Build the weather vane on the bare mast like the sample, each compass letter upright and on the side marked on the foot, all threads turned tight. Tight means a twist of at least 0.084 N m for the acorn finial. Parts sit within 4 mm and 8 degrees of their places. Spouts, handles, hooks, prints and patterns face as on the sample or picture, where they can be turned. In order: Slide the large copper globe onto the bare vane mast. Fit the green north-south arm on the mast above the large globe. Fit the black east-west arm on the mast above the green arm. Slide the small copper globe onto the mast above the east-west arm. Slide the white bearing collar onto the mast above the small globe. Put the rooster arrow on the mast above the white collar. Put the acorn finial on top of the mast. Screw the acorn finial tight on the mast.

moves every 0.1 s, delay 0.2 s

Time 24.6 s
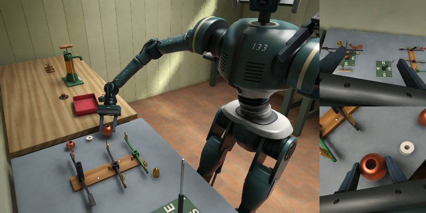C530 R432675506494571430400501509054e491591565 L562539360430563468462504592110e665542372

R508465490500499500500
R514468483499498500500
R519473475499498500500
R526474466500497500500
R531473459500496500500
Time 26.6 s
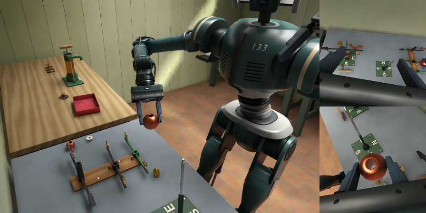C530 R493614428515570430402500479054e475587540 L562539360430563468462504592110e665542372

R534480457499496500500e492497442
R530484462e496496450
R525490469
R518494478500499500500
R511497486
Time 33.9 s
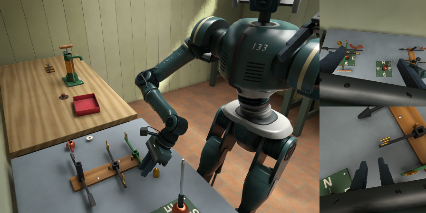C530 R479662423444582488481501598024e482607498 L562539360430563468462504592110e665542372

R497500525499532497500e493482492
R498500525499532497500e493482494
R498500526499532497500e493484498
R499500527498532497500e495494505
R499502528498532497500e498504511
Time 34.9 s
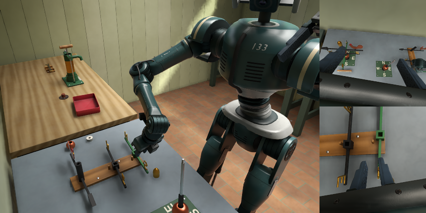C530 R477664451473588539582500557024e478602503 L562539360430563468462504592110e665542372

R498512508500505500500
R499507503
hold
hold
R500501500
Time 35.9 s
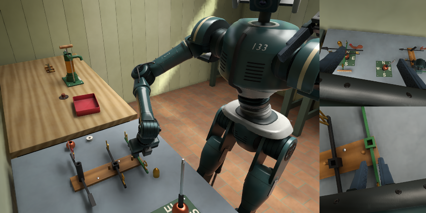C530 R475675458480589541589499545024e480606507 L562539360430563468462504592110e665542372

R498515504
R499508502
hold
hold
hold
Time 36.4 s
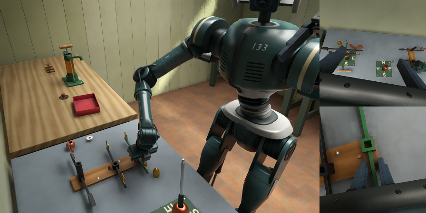C530 R474682460480589541589499545024e481608508 L562539360430563468462504592110e665542372

R500499500500500500476
hold
hold
hold
hold
hold
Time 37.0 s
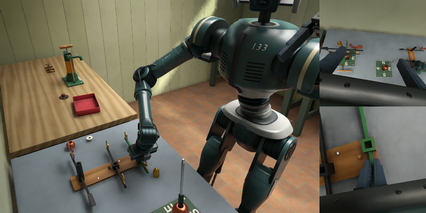C530 R474682460480589541589499545007e481608508 L562539360430563468462504592110e665542372

R500496500
R500489500
R500479499
R500472499
R501465496500495500500
R503460493500487500500
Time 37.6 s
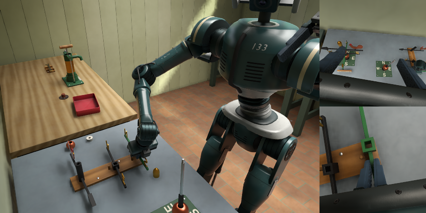C530 R474675460480589541589500545007e479605509 L562539360430563468462504592110e665542372

R507460487501480500500
R510463480501474500500
R512468476501470500500e494481486
R513471475500468501500e494479485
R512474475500469501500e493473485
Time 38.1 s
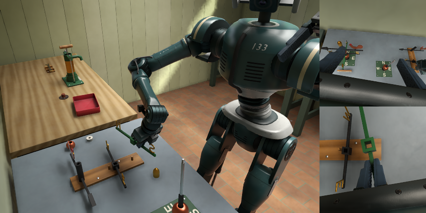C530 R478655452465589530565500576007e475596507 L562539360430563468462504592110e665542372

R512475475500469500500e494473487
R513475475500469500500e496477489
R514476476500468500500e497481492
R514475475500468500500
R515474474500469500500
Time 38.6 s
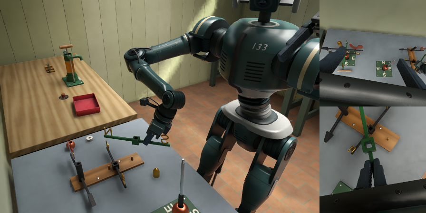C530 R485642439454589504511501599007e472584501 L562539360430563468462504592110e665542372

R517471472500469500500
R519469470500469500500
R522466466499473501500
R526462461499481501500
R527463460500490500500e512477462
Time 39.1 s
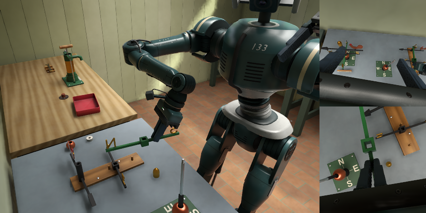C530 R495626424459589479456501590007e472574495 L561539360430563468462504592110e665542372

R526467462500496500500e517481460
R524474465e519486462
R522481469
R517487475
R512493481
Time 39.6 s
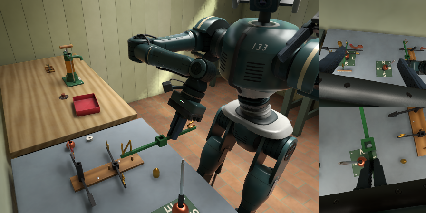C530 R508611404461589475448501585007e481566475 L562539360430563468462504592110e665542372

R507497489
hold
hold
hold
R506499496499500501500
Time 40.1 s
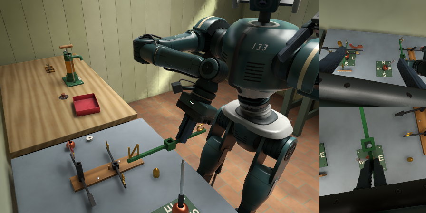C530 R512609399461589475448501585007e485565470 L562539360430563468462504592110e665542372

R514500491
R520500487
R521502486500500501500
R515508489
R508514494
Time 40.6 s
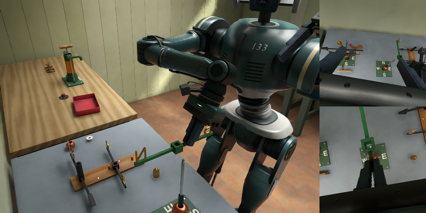C530 R519610394461588475448501585007e490565463 L562539360430563468462504592110e665542372

R503516499
R501515500
R501516500
R500519500
R500527500
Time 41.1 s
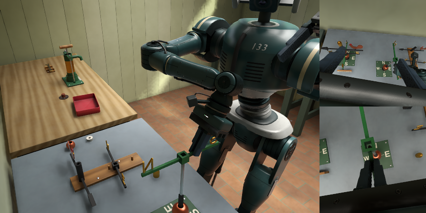C530 R521618393461588475448501585007e492569461 L562539360430563468462504592110e665542372

R500536500
R500542500
R500542500
R501538500
R501530500
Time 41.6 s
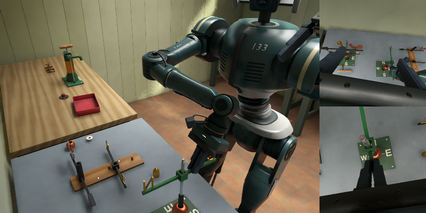C530 R521637392461588475448501586007e493579461 L562539360430563468462504592110e665542372

R501520500
R500512500
R500505500
hold
hold
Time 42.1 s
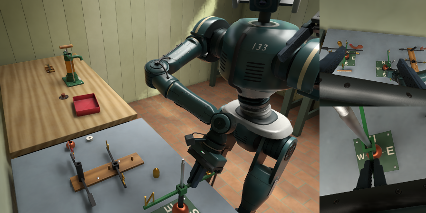C530 R521648392461588475448501586007e495584461 L562539360430563468462504592110e665542372

hold
R500503501
R500509501
R500516501
R500520500
R501525500500499501500
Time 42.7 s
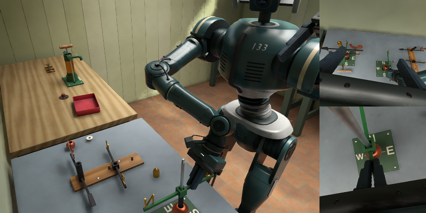C530 R521652393461588475448501586007e495586461 L562539360430563468462504592110e665542372

R501526500
R501521500
R500513500
R500505500
R500501500
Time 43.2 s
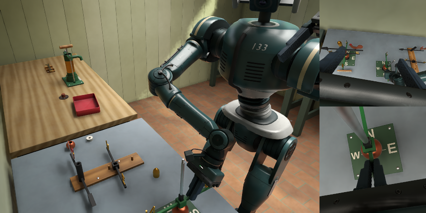C530 R521663392460588475448501585007e498592461 L562539360430563468462504592110e665542372

hold
hold
R500500500500500499517
hold
R500500500500500500500
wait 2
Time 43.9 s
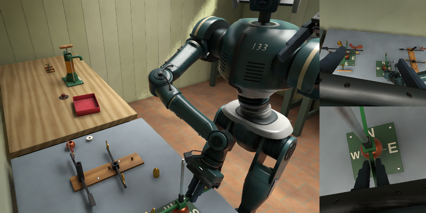C530 R521664392461589475448501585022e498593462 L562539360430563468462504592110e665542372

hold
R502496501
R505489503
R508481506
R509476508e495484498
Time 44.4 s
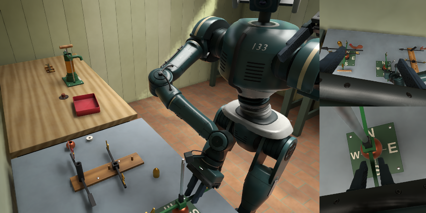C530 R522662393461588475448501585024e497592461 L562539360430563468462504592110e665542372

R504475511500502500500e492486502
R495479514501505500500e490490506
R483487517501510499500e487494511
R471496519501515499500
R463503521500521499500
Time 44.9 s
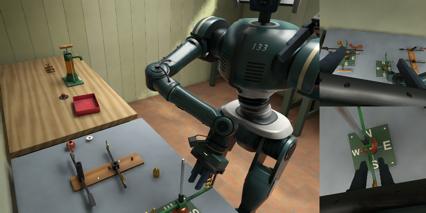C530 R523651398460589477452501588024e493586464 L562539360429563468462504592110e665542372

R458507523500527498500
R455508524500531498500
R457508523501532498500
R459507523500533498500
R461507521500532498500
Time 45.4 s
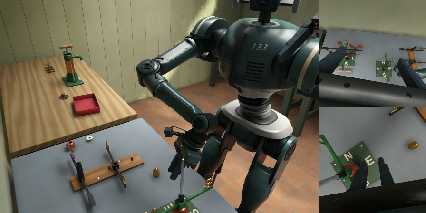C530 R502653410457590497496501600024e485589474 L562539360430563468462504592110e665542371

R462507521500533498500
R462507521499533499500
R461507521499532499500
R460508522499532499500
R461509521498530499500
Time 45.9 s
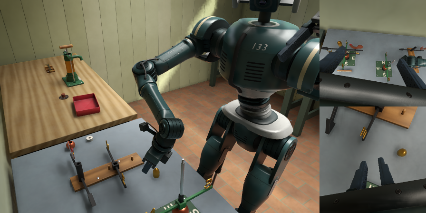C530 R481657421466592521553500585024e482592482 L562539360430563468462504592110e665542371

R462510520498527499500
R467514518499522499500
R473519516499517500500
R482520513499511500500
R490517509
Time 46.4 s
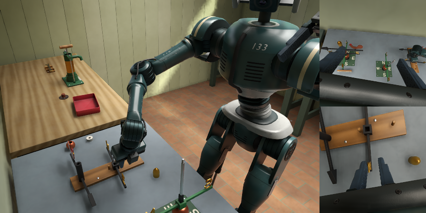C530 R462663432482593533587499549024e480595487 L562539360430563468462504592110e665542372

R496511504500501500500
R499505501
hold
hold
hold
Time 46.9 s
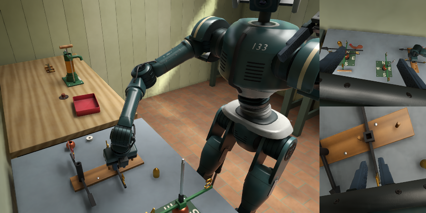C530 R458669435485593533591500542024e481597487 L562539360430563468462504592110e665542372

R499508502
R498517504
R498524505
R497526505
R498522505
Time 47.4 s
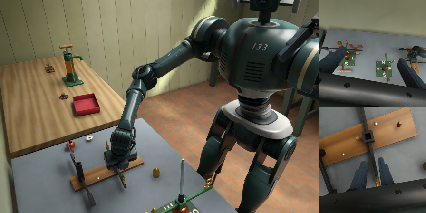C530 R457676437485593533591500542024e482600487 L562539360430563468462504592110e665542372

R499515504
R500507502
hold
hold
R499500500
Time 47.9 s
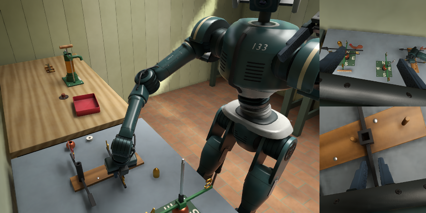C530 R457683438485593533591500542024e484603487 L562539360430563468462504592110e665542372

hold
R500500500500500500476
hold
hold
hold
hold
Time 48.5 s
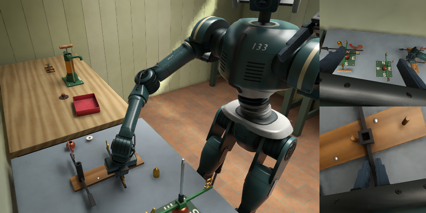C530 R457683438485593533591500542008e484603487 L562539360430563468462504592110e665542372

hold
R500496500
R500488500
R500479500
R500472500
R501464498500493500500
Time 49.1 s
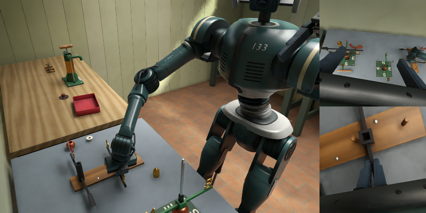C530 R456679438485593533591500542007e482601488 L561539360430563468462504592110e665542371

R501458497500482500500
R502457496501474500500
R504461495501470500500
R506465494501468500500
R507470493501468500500e491479511
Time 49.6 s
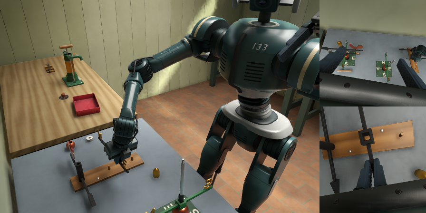C530 R457659437476593527575500566007e476591496 L562539360430563468462504592110e665542371

R508472492501468500500e492479510
R509474492501469500500
R509475492501469500500
R510476491500468500500
R510477491500468500500
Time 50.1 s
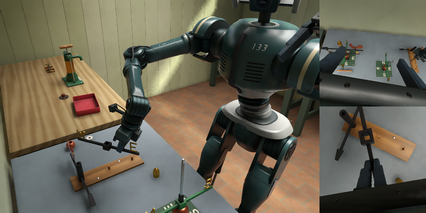C530 R461644433465593509524500597007e472581502 L562539360430563468462504592110e665542372

R511477491500468501500
R511478491500468501500
R511478491500468500500
R512479491500468500500
R513479491500469500500
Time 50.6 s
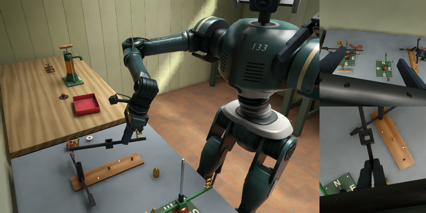C530 R467632428465593487465500594007e470575509 L562539360430563468462504592110e665542372

R515480491500468500500e499488508
R516480490500468501500e499488507
R517481490500468501500e499491506
R519482490500468500500e499492503
R520483489500468500500
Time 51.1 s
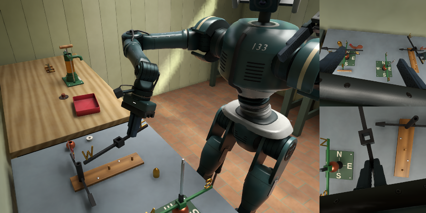C530 R475622423478593469419500558007e469569513 L562539360430563468462504592110e665542372

R522483488499468500500
R525485488499468500500
R527486488499468500500
R529487486499468500500
R531490485500469500500
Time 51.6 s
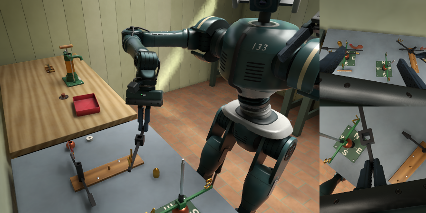C530 R487613418500592462400500502007e469567510 L562539360430563468462504592110e665542372

R532492485500472500500
R530495486500477500500
R526497488499483499500
R520499491499490499500
R512500494499495500500
